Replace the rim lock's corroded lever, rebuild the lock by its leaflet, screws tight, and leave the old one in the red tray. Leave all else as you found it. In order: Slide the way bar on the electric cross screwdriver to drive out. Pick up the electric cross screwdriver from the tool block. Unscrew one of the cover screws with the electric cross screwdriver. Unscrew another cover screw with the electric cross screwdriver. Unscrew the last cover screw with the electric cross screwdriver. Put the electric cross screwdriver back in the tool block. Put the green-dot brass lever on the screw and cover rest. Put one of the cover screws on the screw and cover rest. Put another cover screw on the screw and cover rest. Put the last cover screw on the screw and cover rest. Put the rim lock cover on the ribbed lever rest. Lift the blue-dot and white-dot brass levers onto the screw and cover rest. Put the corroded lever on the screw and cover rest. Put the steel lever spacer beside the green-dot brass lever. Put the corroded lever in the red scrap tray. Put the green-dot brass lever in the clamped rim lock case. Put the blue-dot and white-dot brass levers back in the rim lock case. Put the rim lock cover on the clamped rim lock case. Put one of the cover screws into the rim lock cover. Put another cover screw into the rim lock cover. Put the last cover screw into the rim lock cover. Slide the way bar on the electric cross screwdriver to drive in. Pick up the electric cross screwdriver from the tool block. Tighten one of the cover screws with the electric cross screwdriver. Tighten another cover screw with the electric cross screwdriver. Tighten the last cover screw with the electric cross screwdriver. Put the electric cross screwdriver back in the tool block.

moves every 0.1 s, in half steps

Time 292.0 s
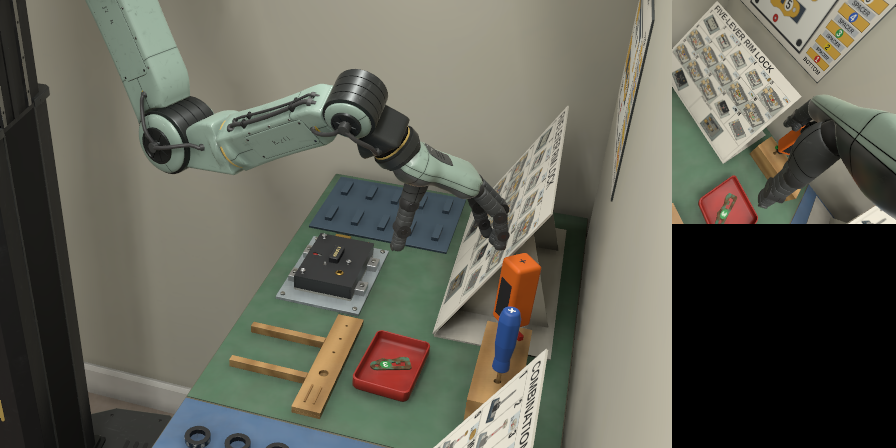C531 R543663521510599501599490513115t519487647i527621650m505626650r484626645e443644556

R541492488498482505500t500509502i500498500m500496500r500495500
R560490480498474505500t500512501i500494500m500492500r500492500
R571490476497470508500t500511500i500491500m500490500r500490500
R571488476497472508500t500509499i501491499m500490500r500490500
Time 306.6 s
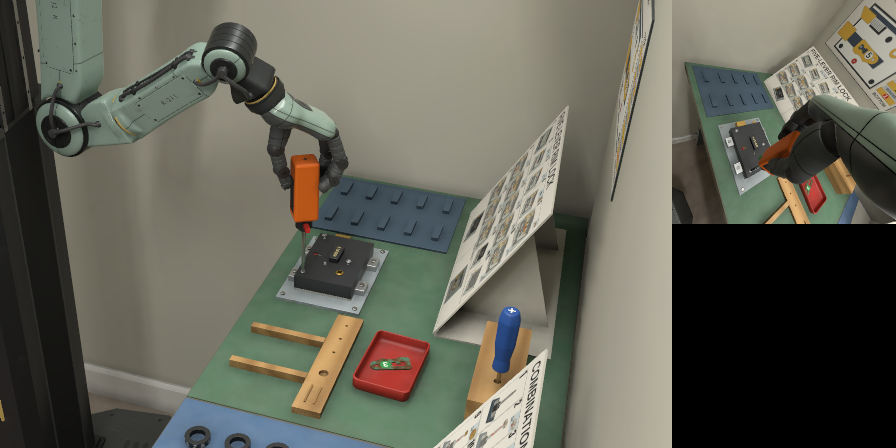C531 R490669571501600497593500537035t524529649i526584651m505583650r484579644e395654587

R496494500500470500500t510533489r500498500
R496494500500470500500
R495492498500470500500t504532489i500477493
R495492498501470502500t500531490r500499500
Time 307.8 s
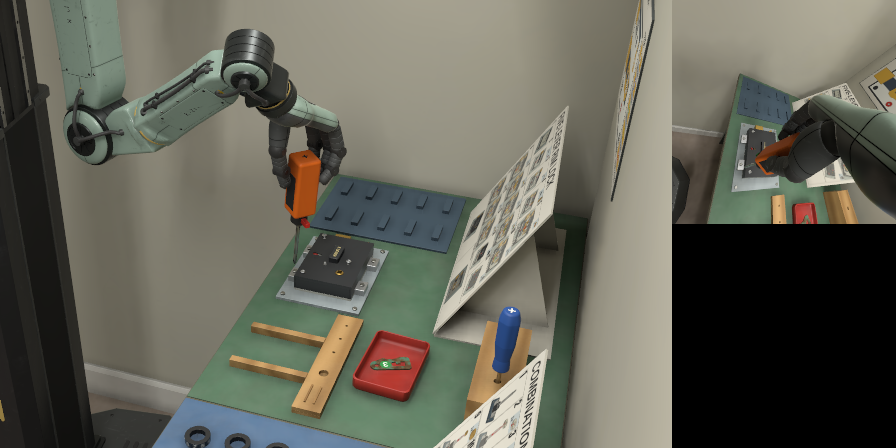C531 R489667570502600498569500572033t527530649i526584650m505581649r484576644e407654581

R500482500t495531490i500478494r501498500
R501466502500502500500
R504468507497508499500
R506482515497514499500t495531490r500496499
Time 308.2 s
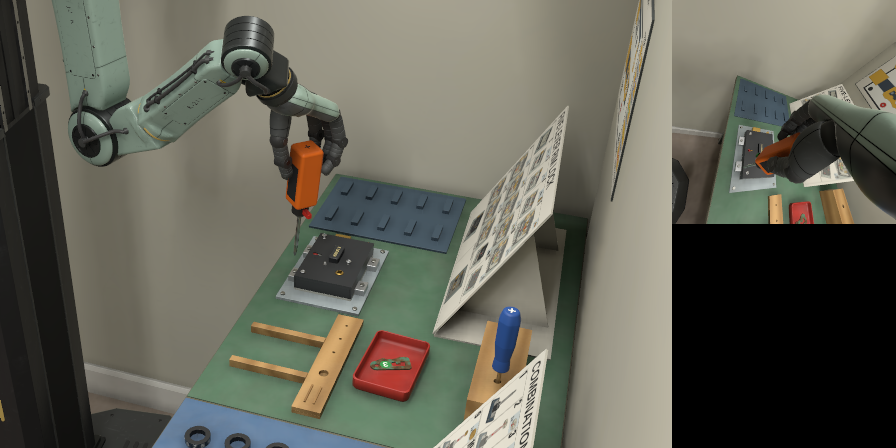C531 R490662571502600498571501570034t525530649i528583650m505582649r484577645e409654580

R508492523497516499500
R509498527497520499500
R509500527499522498500
R509500525499520498500t495532490i499480495r501495498
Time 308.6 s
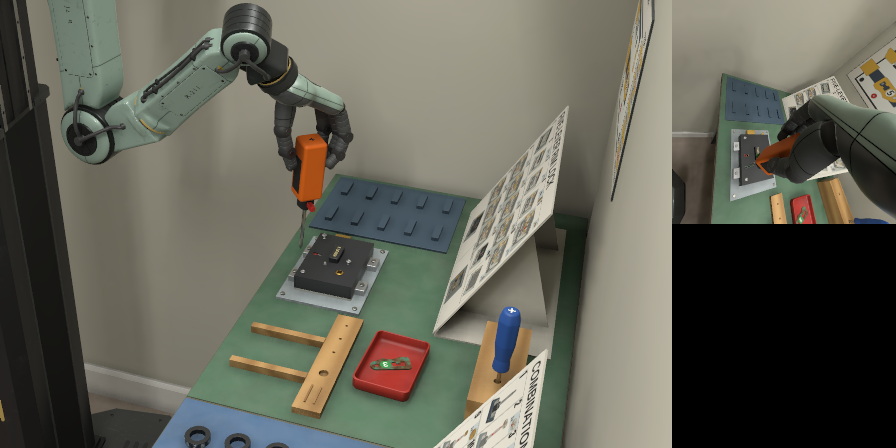C531 R492661576501600496581501559034t524529649i528583650m505582649r484577645e405654582

R509500525497520499500
R509500527496520497500
R509500527498520496500
R509500527499522498500
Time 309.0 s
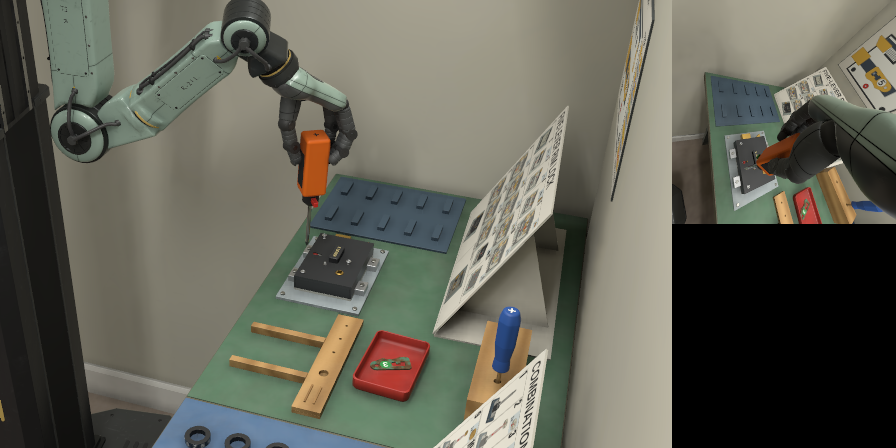C531 R494662582501600493589502546034t522529649i528582651m505582649r484578645e401654583

R509500525499522498500t496533489i499481494m501492497r501495499
R509500525496520497500
R510500524496520497500
R511500526499520498500
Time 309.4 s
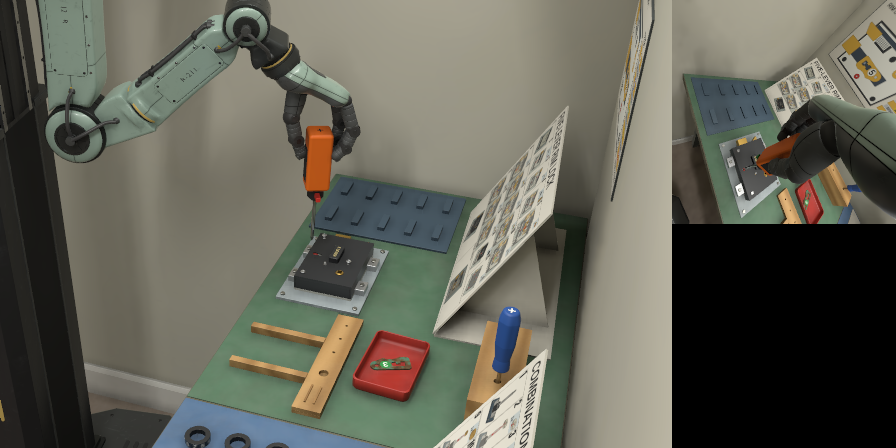C531 R496662587501600491595502530034t521529649i528582650m505582650r484578645e398654582

R509502527499520498500
R509500527497520499500
R509500527497520499500
R511500526499520498500t495533489r500494498
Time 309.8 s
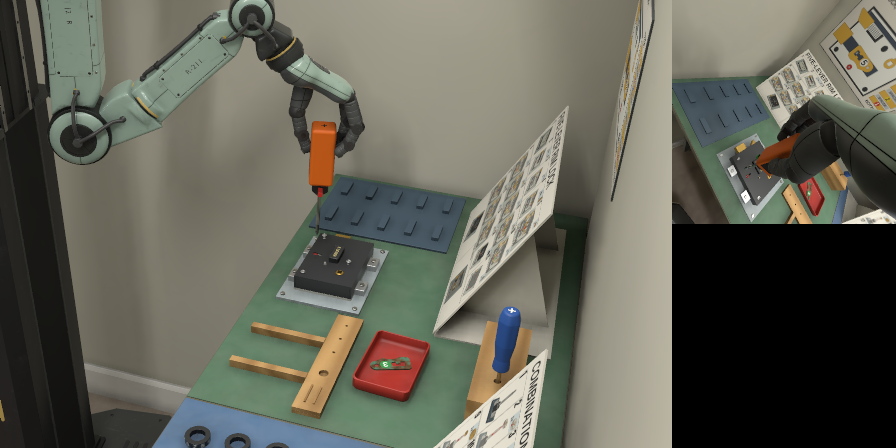C531 R498663593500599490599502515034t521529649i528582650m505582650r484579645e399654581

R509500527499520498500
R509500525497520499500
R508500520497518499500
R507500517497514499500
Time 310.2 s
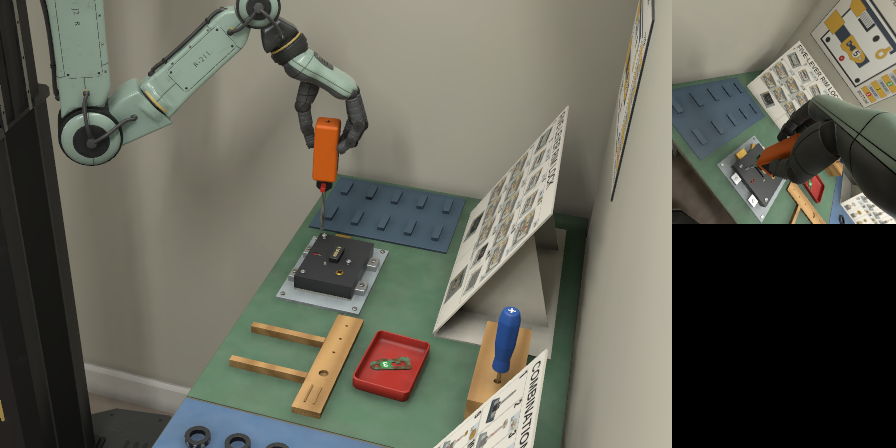C531 R500663598499599488600501500034t520528649i528582650m505582650r483579645e403654581

R504500512499508498500
R500498504500502500500
hold
R499498498
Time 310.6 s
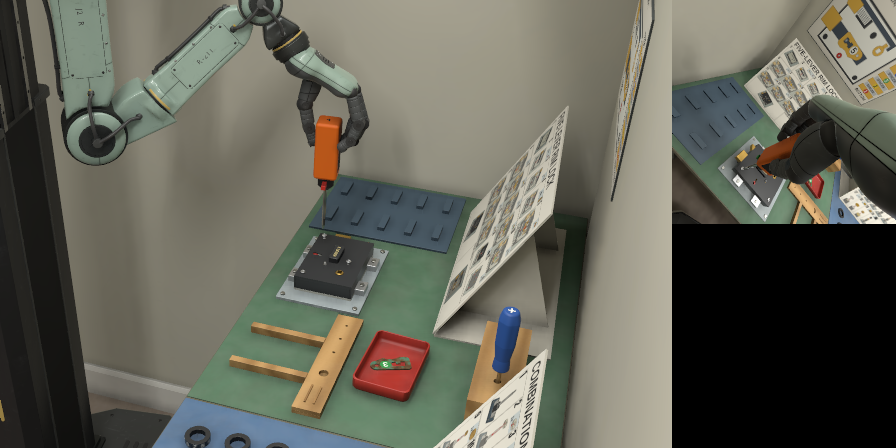C531 R501664600499599488600501496034t520528649i528582650m505582650r483579645e404654581

hold
hold
R500500500
R499512503499500498500
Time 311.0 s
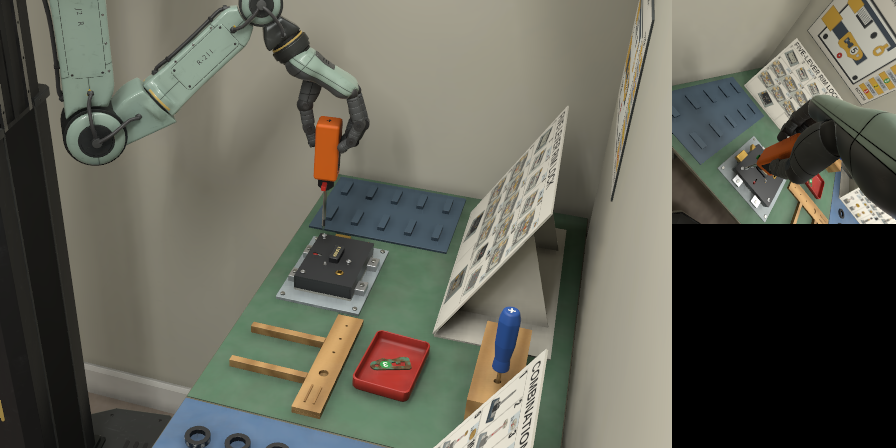C531 R501664600499599488600500496034t520528649i528582650m505582650r483579645e404654581

R498524505
R497522504501500497500
R498514501
R499512498t497533489i499483495r501492497
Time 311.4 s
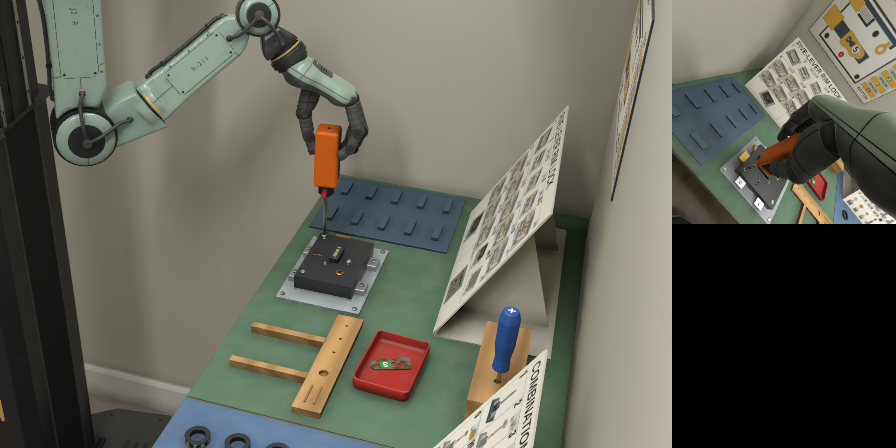C531 R501668600501599488600499496034t519528649i528581650m505582649r483579645e400654580

R499514498
R499512498
Rt498533489r501494498
hold
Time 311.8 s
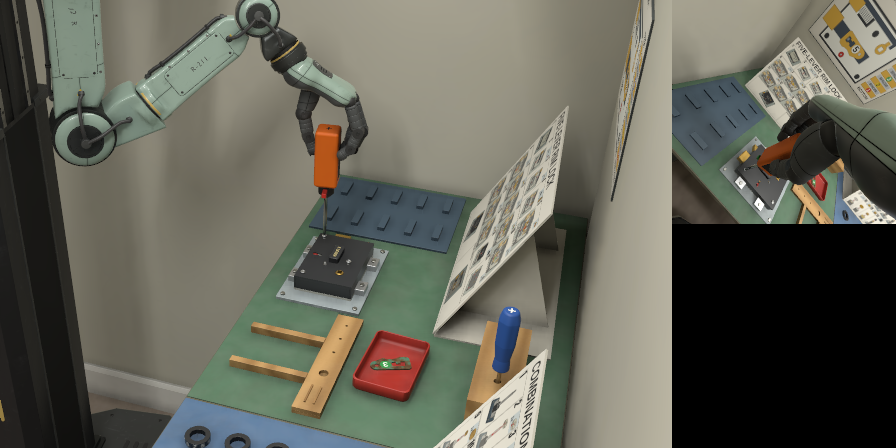C531 R501668600501599488600499496035t519528649i528581650m505582649r483579644e400654580

R499510498
hold
R499508498
hold
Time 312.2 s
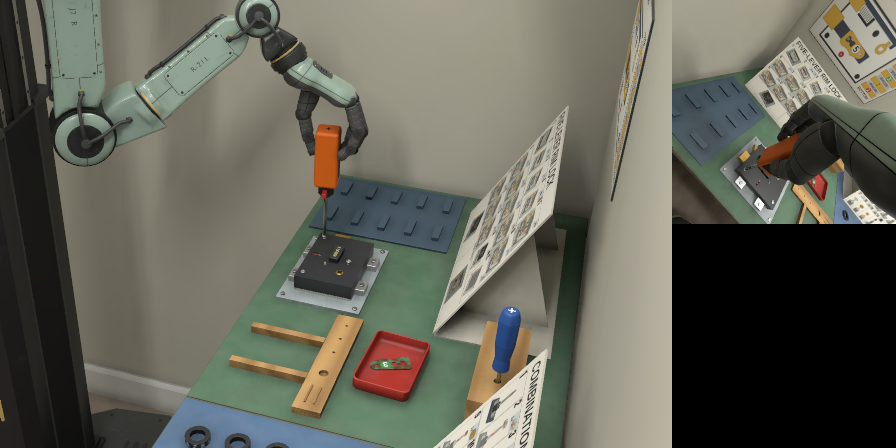C531 R501668600501599488600499496035t519528649i528581650m505582649r483580644e400654580

R499510498
hold
hold
Rt499533490m501492498
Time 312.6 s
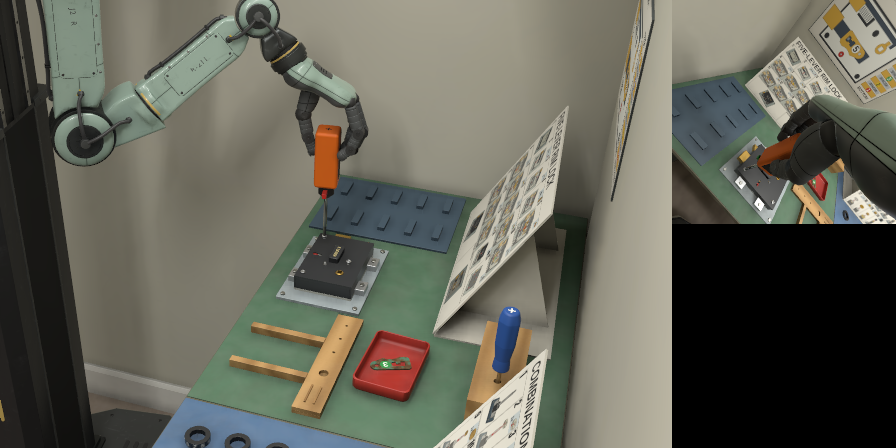C531 R501668600501599488600498496035t519528649i528581650m505582649r483580644e399654580

hold
hold
hold
hold
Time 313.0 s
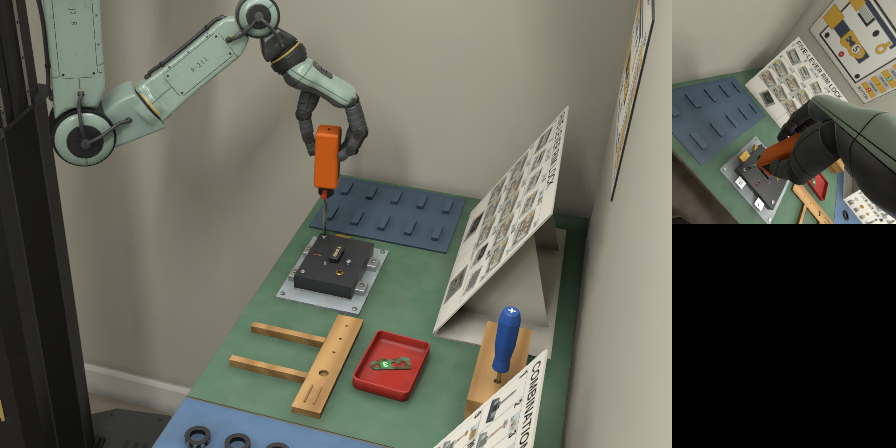C531 R501668600501599488600499496035t519528649i528581650m506582649r483580644e399654580

hold
hold
R499510498
hold
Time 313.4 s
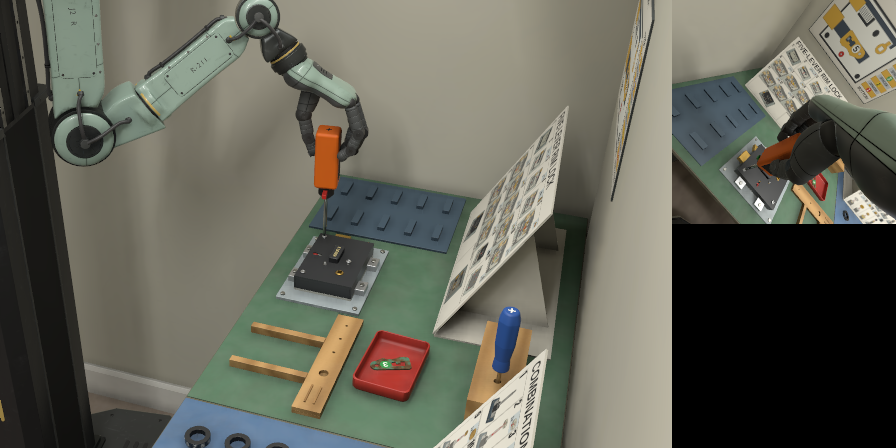C531 R501668600501599488600498496035t519528649i528581650m506582649r483580644e399654579

Rt500533490
hold
hold
R500510500
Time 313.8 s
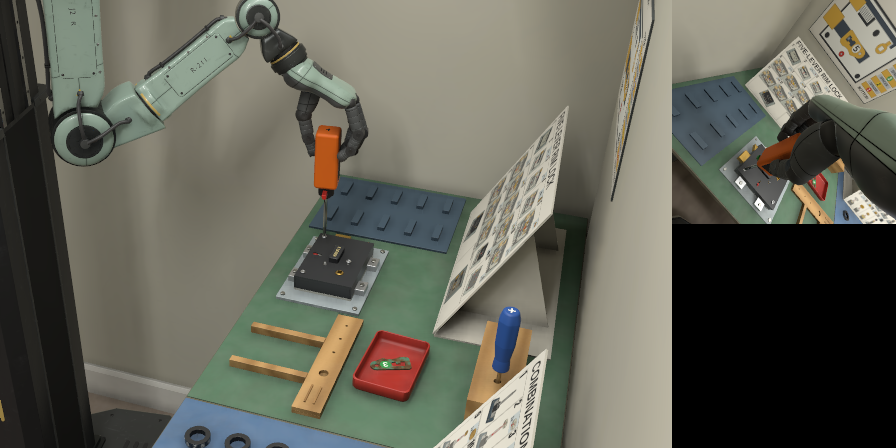C531 R501669600501599488600499496035t519528649i528581650m506582649r483580644e399654579

R500510500498502501500
R499510498
hold
hold
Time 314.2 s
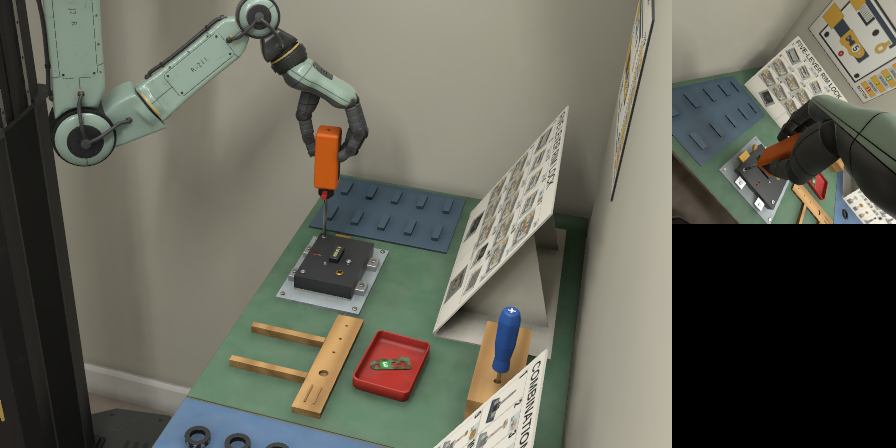C531 R501669600501599488600498495035t519528649i528581650m506582649r483580644e399654579

R499510498
hold
hold
R499512498t503533490r501492497
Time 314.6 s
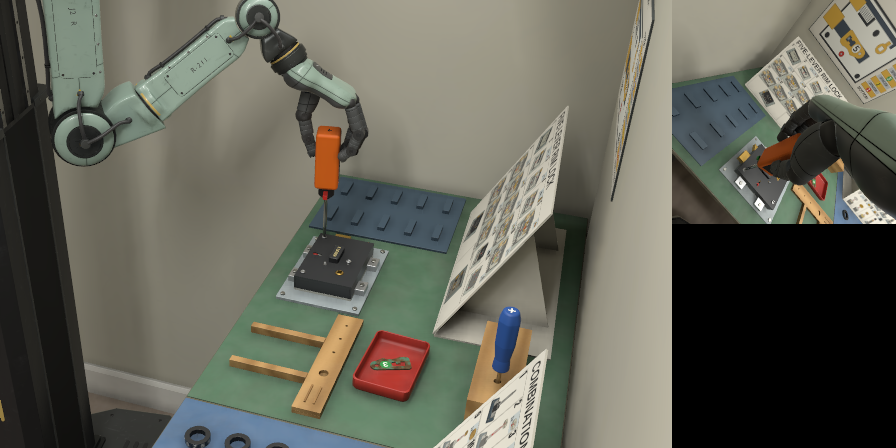C531 R501669600501599488600498496035t517528649i528581650m506583650r483581645e399654579

hold
hold
R502498499500500500500t507534490i499486496m500492498r501492498
hold
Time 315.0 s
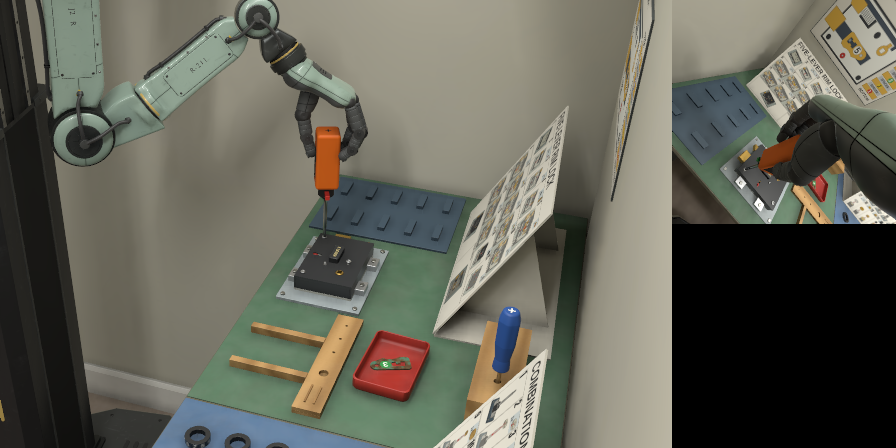C531 R501669600501599488600498498035t511526649i528578649m506582649r484583645e399654579

R504500498t512536490i498489497m499493498r501492497
Rt515537490
hold
R502500499500504500500t517537489r501492498
R501498497500496500500
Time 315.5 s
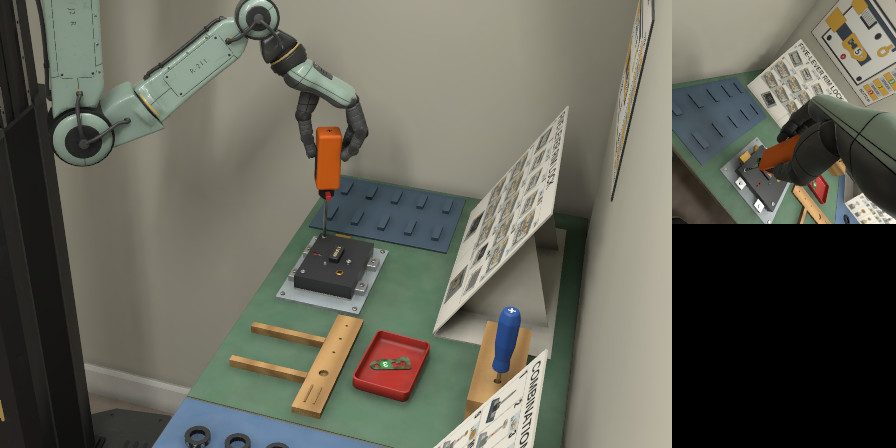C531 R501669600502599488600498499035t511526649i527578649m506583649r484584644e399654579

R499496498500484500500t518537489
R497494499499476498500
R497494499499472498500
R496494500500470500500t513535489i499485496r500492498
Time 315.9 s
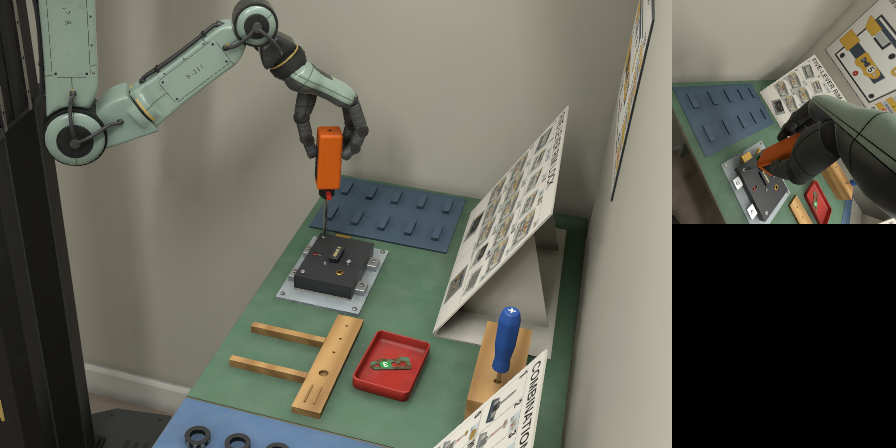C531 R500669600504599489598498518035t519528649i528582650m505583650r484582644e397654580

R496494500499470498500
R497494499499470498500t508533490i499482495m500492497r500493498
R497494499499470498500t504532490i499481494r501494498
R496492497500470500500
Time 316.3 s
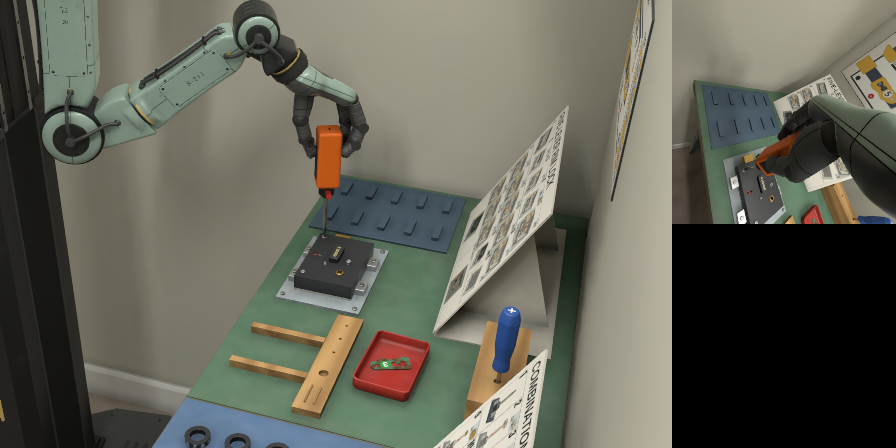C531 R500668600507599490590498544033t528531649i527584651m505582650r484576643e396654581

R495492498500472500500t498530490i499479494m501492497r501496499
R496492497500476500500
R497492499500482500500t496530490
R499494498500490500500
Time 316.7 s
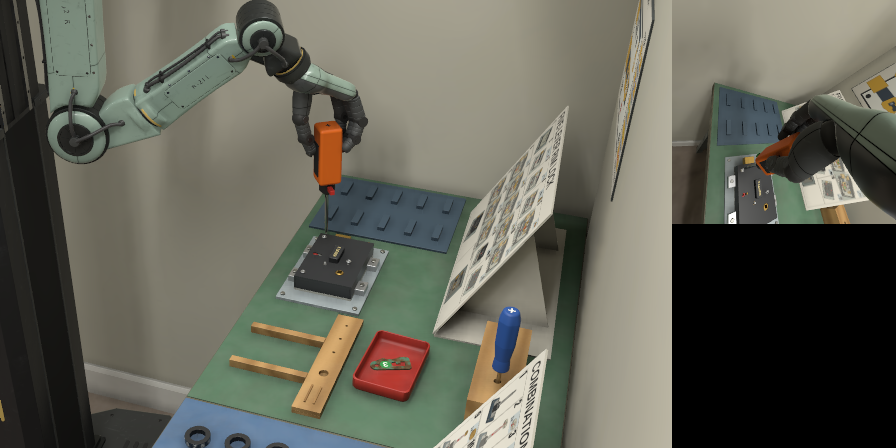C531 R499667600509599491581498558033t527530649i527584651m505582649r485576643e399654582

hold
Rt495530490r500496499
hold
R498496501t494530490
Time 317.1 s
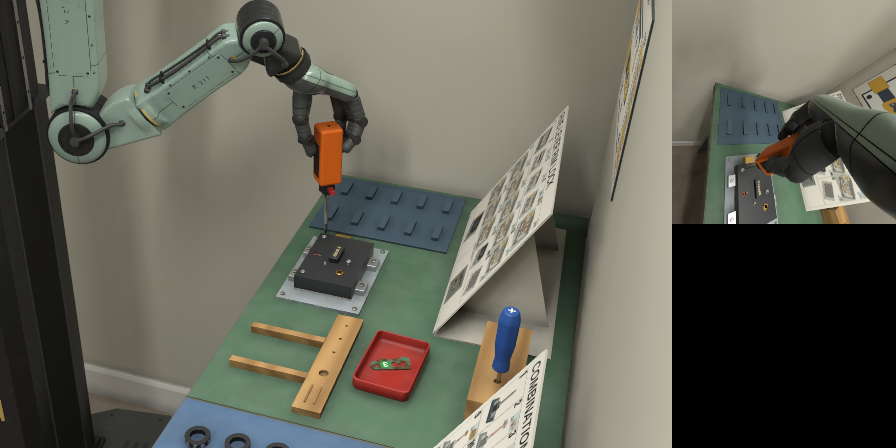C531 R499667600509599491581498559033t526530649i527584651m505582649r484576644e399654582

R498482501
R500468500498502501500
R503470494498506501500t494530490r501495498
R509480486500512500500
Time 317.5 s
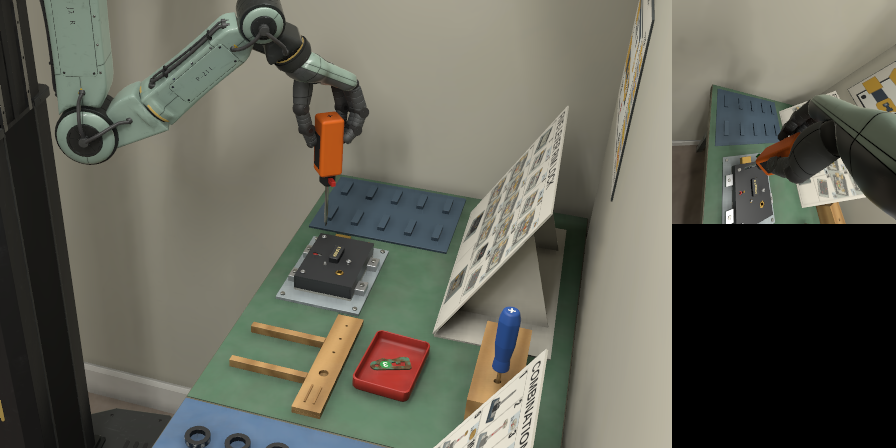C531 R500661599508599491582498557034t525530649i527583650m505582649r484577644e402654582

R512492480500518500500t493530490
R512498480500520500500
R513500477500520500500
R513502477500520500500
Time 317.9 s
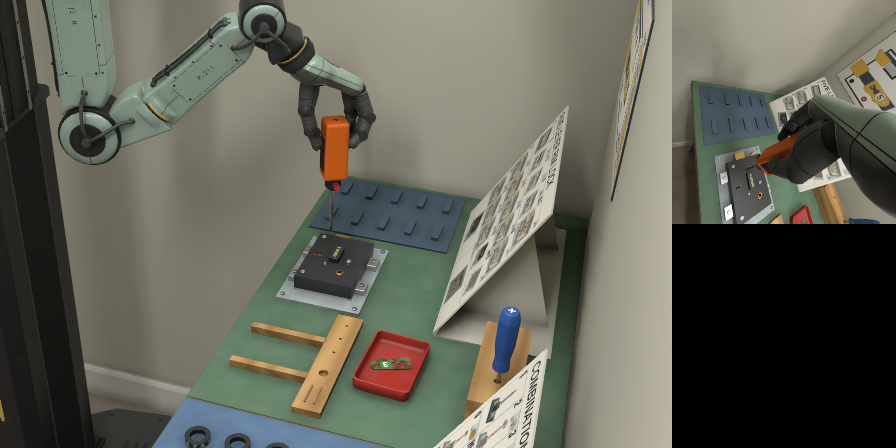C531 R502661594506599490590499543034t523529649i527583650m505582649r484578644e404654582

R513502477497520499500
R514500479497520499500t494531490i500481495r500495498
R514500479500522500500
R513500477500522500500
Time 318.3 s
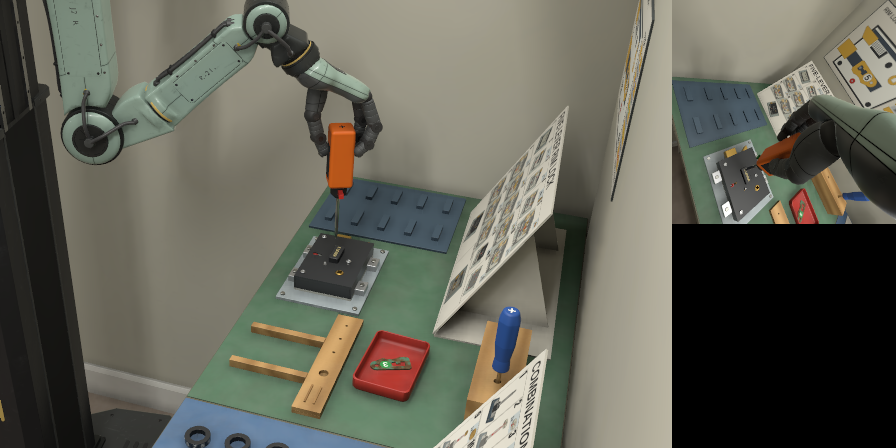C531 R505662589504599489596499528034t521529649i528582650m505582649r484579644e405654582

R513500477499520498500
R513502477499520498500
R513502477498520501500
R514500479498520501500
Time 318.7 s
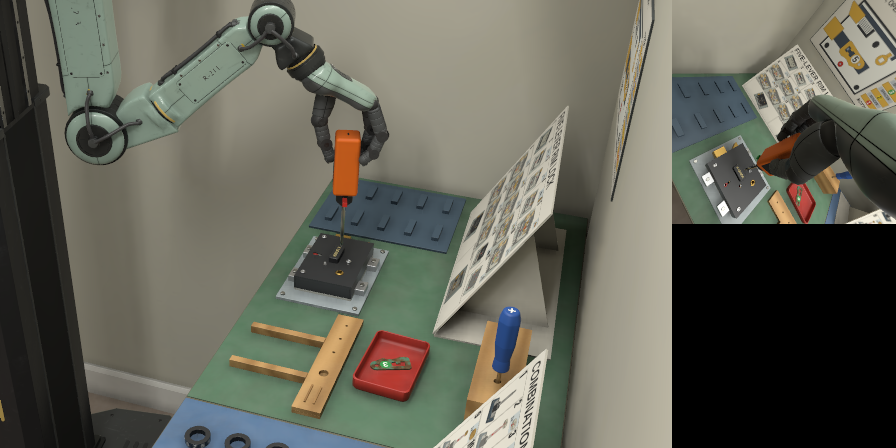C531 R508663584503599488599499515034t520529649i528582650m505582649r483579644e406654582

R512500480500520500500
R511502478500520500500
R512500480499518498500
R510498484499516498500
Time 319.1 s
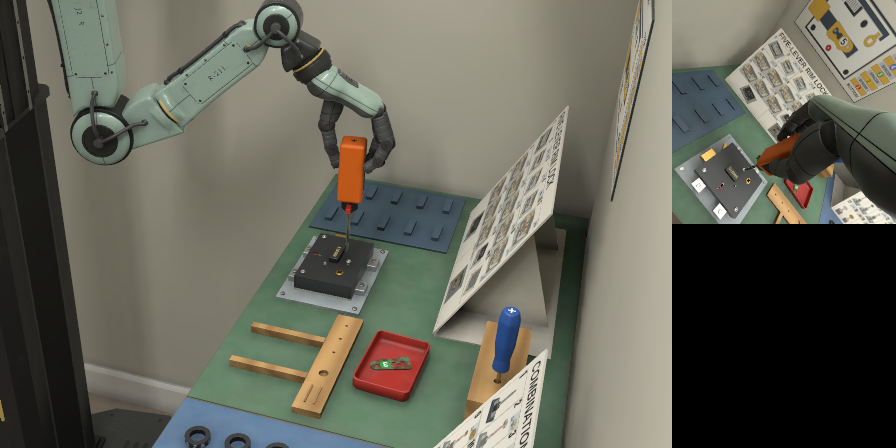C531 R511663579501599488600499498034t520529649i528582650m505582649r483579644e409654582

R504498491
R501500497498502501500
hold
hold
hold
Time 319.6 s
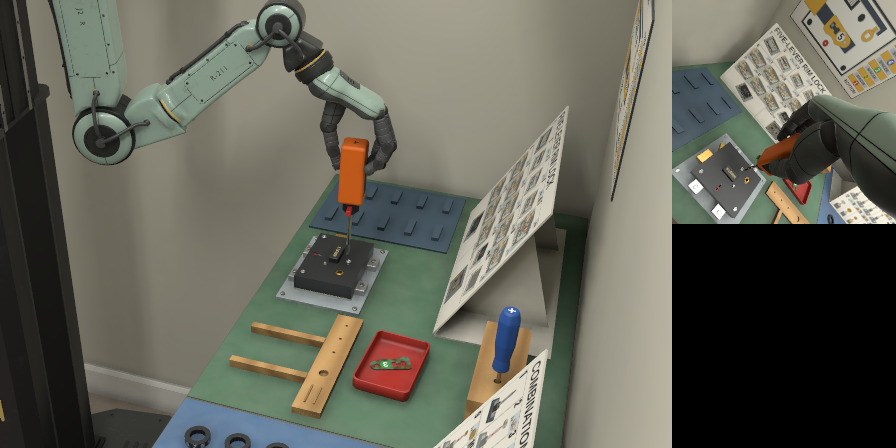C531 R512664578501599488600499496034t520529649i528582650m505582649r483579644e409654582

R499502503
R498506505
R498504505501500497500
hold
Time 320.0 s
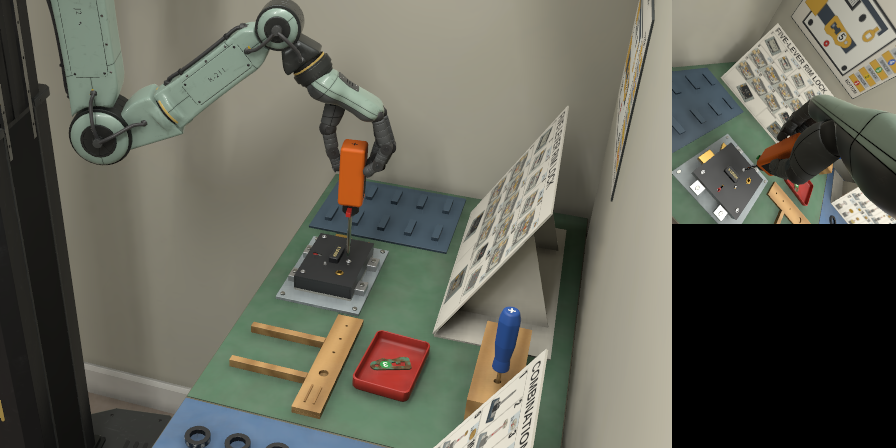C531 R511665579502599488600498496034t520529649i528582650m505582649r483579644e408654582

R500498500500500500500
hold
hold
hold
hold
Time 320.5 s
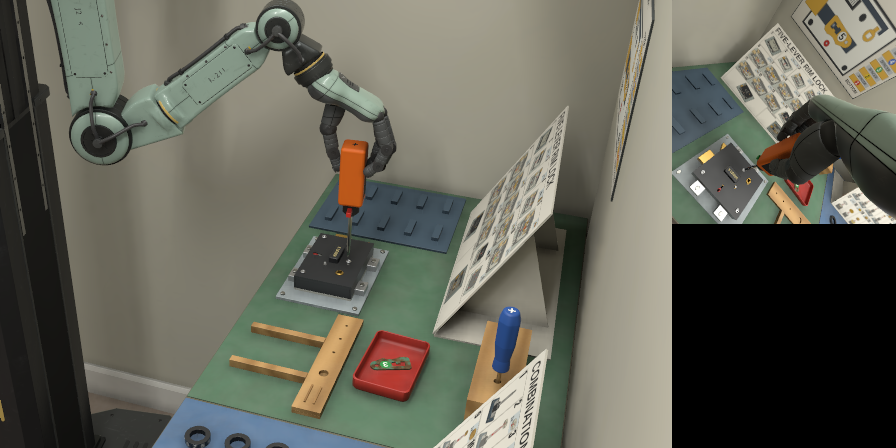C531 R512665579501599488600498496034t520529649i528582650m505582649r483579644e408654582

R499506498499500498500
R499514498
R499514498
R499512498
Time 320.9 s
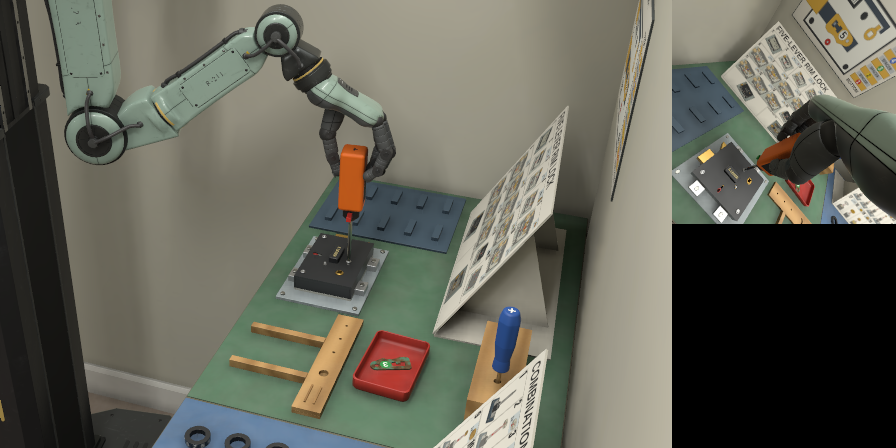C531 R511667579502599488600498496034t520529649i528582650m505582649r483579644e406654582

R500512500
R500512500
R499512498
hold
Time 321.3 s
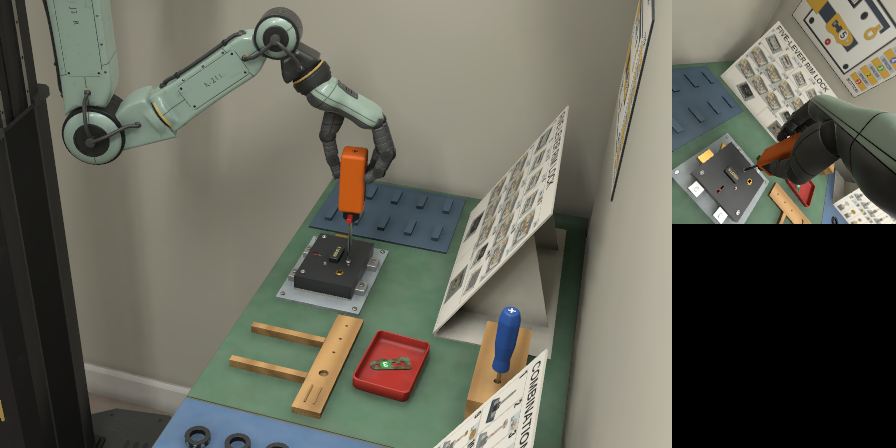C531 R512668579503599488600497496034t519528649i528582650m505582649r483580644e406654582

hold
hold
hold
hold
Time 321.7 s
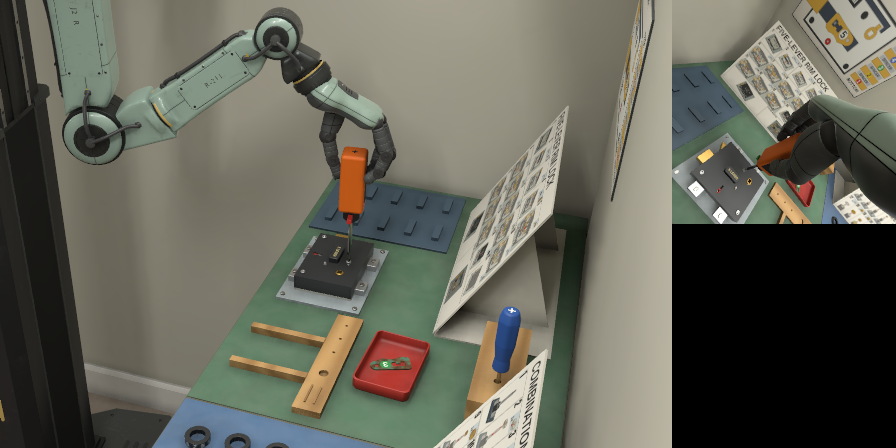C531 R512668579502599488600497496034t519528649i528581650m505582649r483580644e406654582

hold
hold
hold
hold
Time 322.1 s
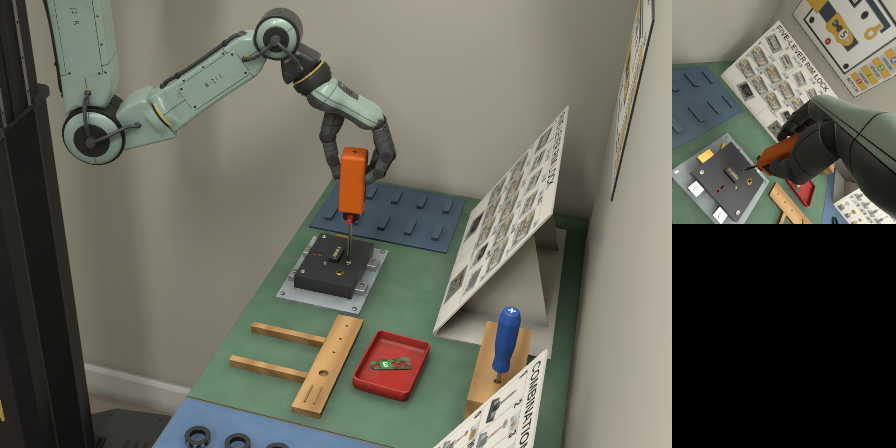C531 R512668579502599488600497496034t519528649i528581650m505582649r483580644e405654582

hold
hold
hold
R497512499
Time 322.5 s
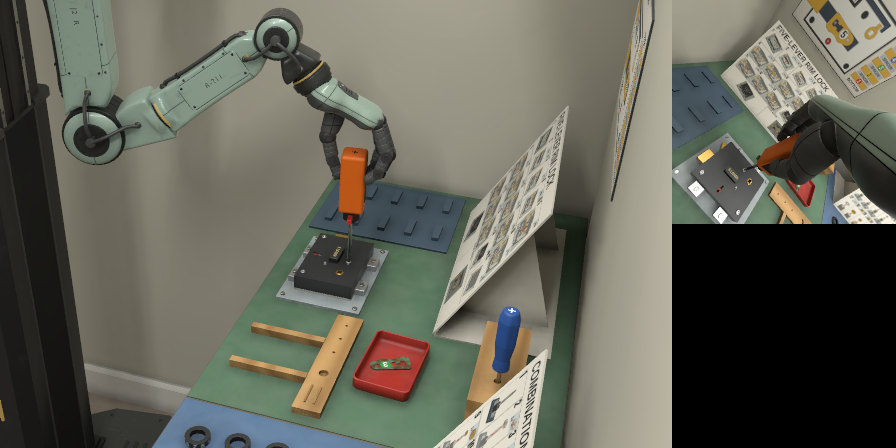C531 R512668579502599488600497496034t519528649i528581650m505582649r483580644e405654582

hold
hold
R500512500
hold
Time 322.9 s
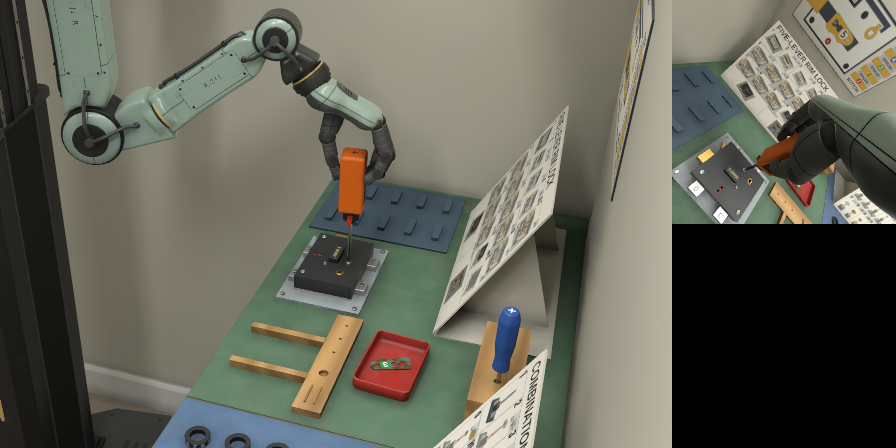C531 R512668579503599488600497496034t519528649i528581650m505582649r483580644e405654582

hold
hold
hold
hold
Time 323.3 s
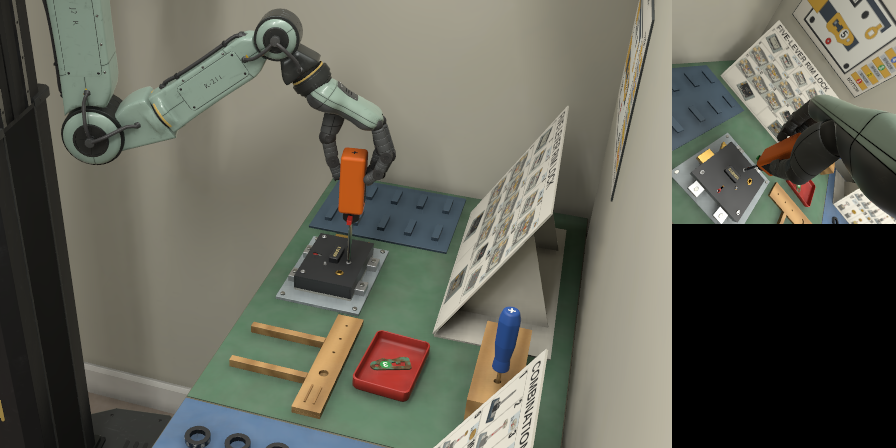C531 R512669579502599488600497496034t519528649i528581650m505582649r483580644e405654582

hold
hold
hold
R499512498
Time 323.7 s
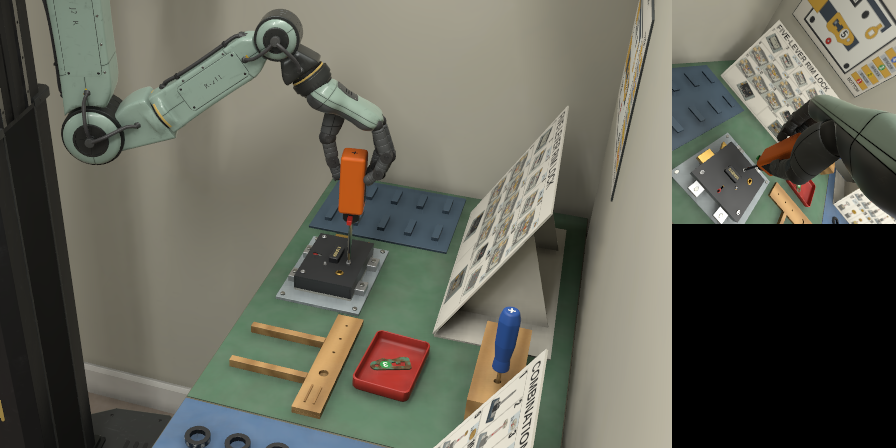C531 R512669579502599488600497496034t519528649i528581650m505582649r483580644e405654582

hold
hold
R499510498500502500500t501533490i499485495m501492498r502493498
R499510498t506534490i498487496m501493498
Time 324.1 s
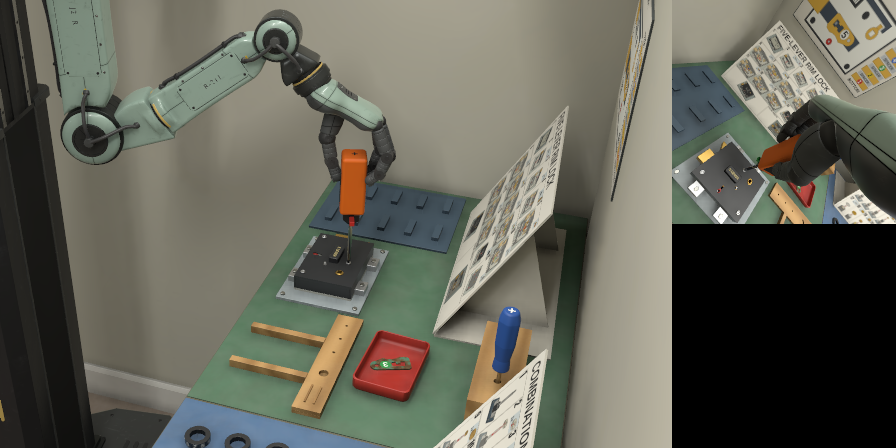C531 R512669579503599488600497496035t512526648i528578649m506582649r484583644e405654582

hold
Rt513536490i499490497r501492497
hold
R502498499500500500500t517537490i499492498m499494499
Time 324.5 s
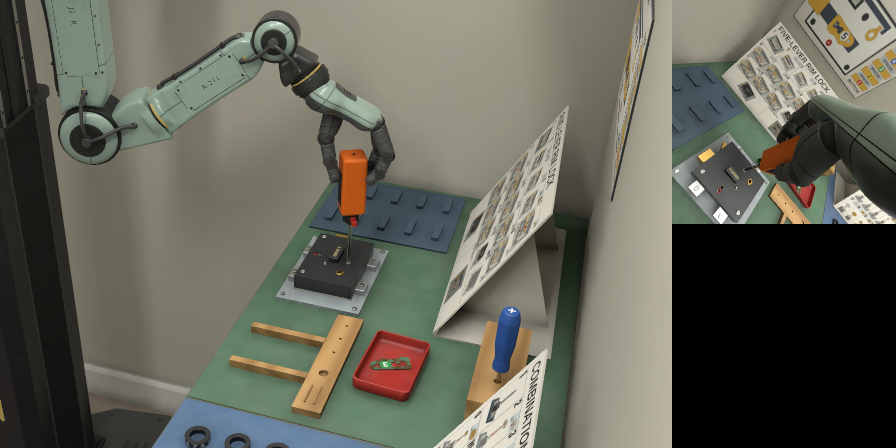C531 R511669579503599488600496497035t509525648i528577649m507582649r485584643e404654582

Rt518537490r500492498
hold
R502500499t518537489i498490497
Rt519537489m500493498
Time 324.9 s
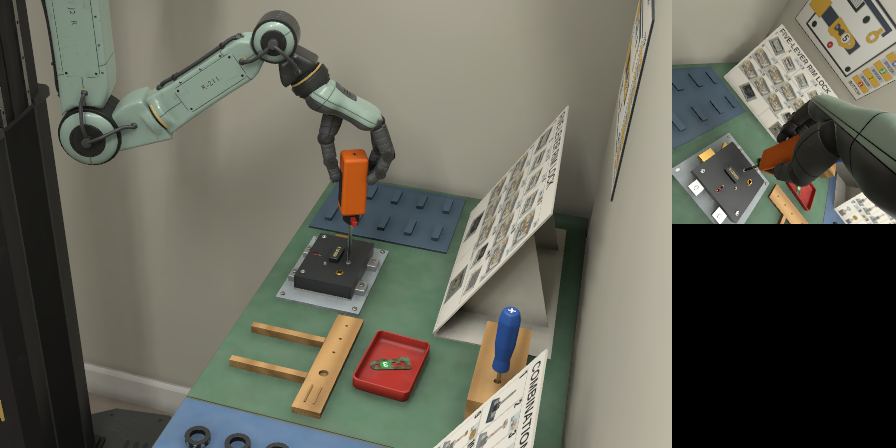C531 R511669579504599488600496499035t510526648i528578649m506583650r484585644e404654582

R502500499500500500500
R499498498500490500500t521537489
R497496499500480500500
R497496499500474500500
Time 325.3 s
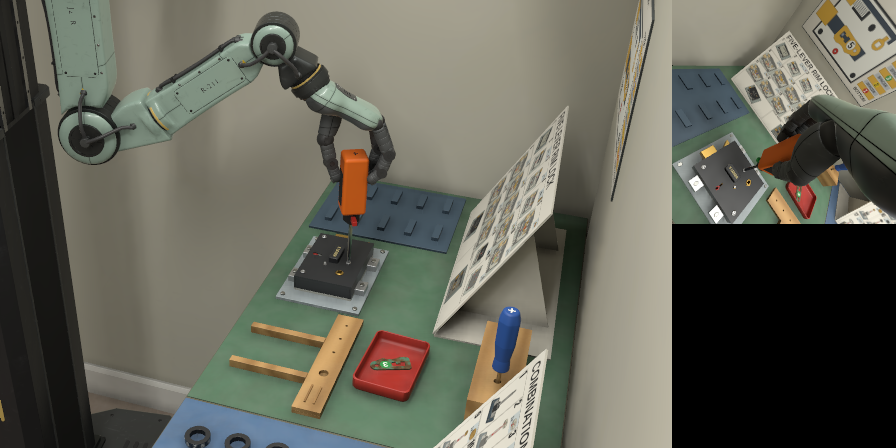C531 R511669579505599489599496510036t515527649i527580650m506583650r484584644e404654582

R497494499500472500500t517536489i499486496m499492498r500493498
R496494500499470498500
R496494500499470498500t512533489i498482495r500494498
R495494498500470500500t509532490m500491497r500494498
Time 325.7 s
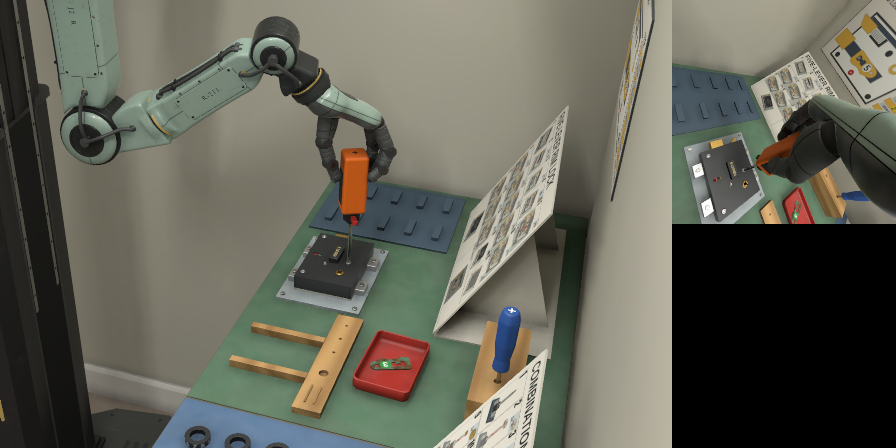C531 R510668579507599490594496535034t524530649i527584651m505583650r484580643e406654582

R496494497500470500500t505531490i499480494
R496494497499472498500
R496490497499476498500t499530490i500478494r500498500
R495488498500480500500
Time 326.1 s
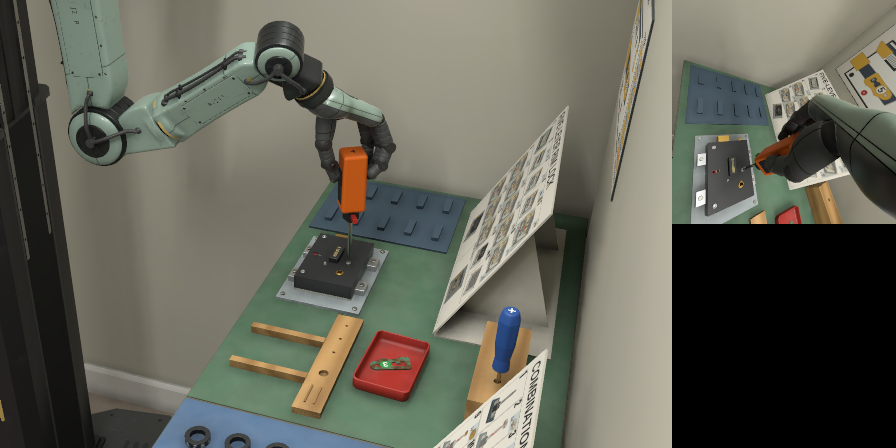C531 R510667578510599491584496555033t529531649i526584651m505581650r484576642e409654581

R497492499501486502500t496529491m501493497r500498500
R499496498
Rt495530491
hold
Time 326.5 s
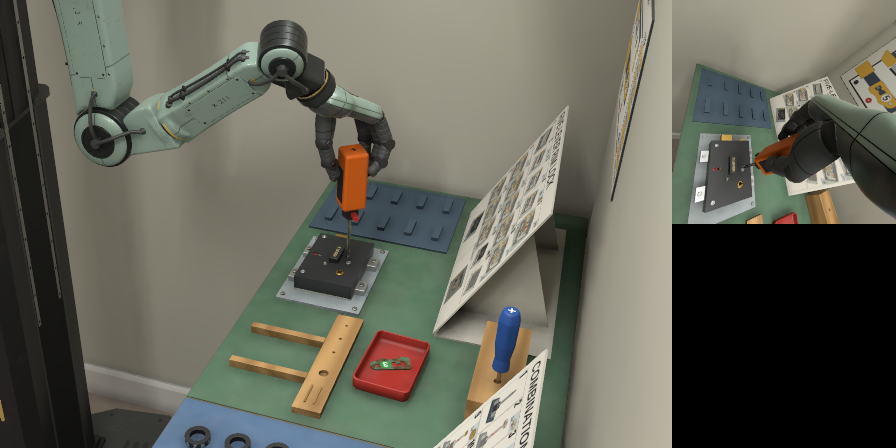C531 R510667578510599492580496560033t527530649i527584651m505582650r484576642e411654580

hold
R500482500t495530490i500479494
R502466499500502500500
R507466492500508500500
